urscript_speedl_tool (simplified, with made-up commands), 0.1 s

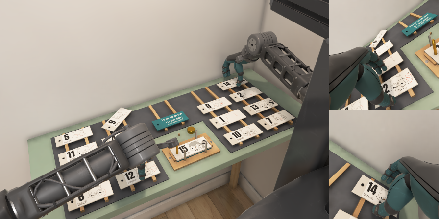R 236 612 921, -1 100 1, -41 -2 91, 61, tips 15 9 124, 24 85 125, 6 85 126, -10 40 66. L -114 596 485, -1 100 2, 43 2 -90, 62, tips 15 -8 125, 24 -85 126, 7 -85 126, -10 -40 66. Base. Camera 1469, -4 63 77, 100 6 0

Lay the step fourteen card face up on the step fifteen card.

right: speedl(in_tool([0.000, -0.004, 0.053, 0.00, 0.00, 0.00]), a=5)
right: rq_move(93)
right: set_thumb([0.000, 0.000, 0.000])
right: set_index([0.000, 0.000, 0.000])
right: set_middle([0.000, 0.000, 0.000])
right: set_ring([0.000, 0.000, 0.000])
left: speedl(in_tool([0.000, 0.000, 0.000, 0.00, 0.00, 0.00]), a=5)
left: rq_move(90)
left: set_thumb([0.000, 0.000, 0.000])
left: set_index([0.000, 0.000, 0.000])
left: set_middle([0.000, 0.000, 0.000])
left: set_ring([0.000, 0.000, 0.000])
set_base([0.000, 0.000, 0.00])
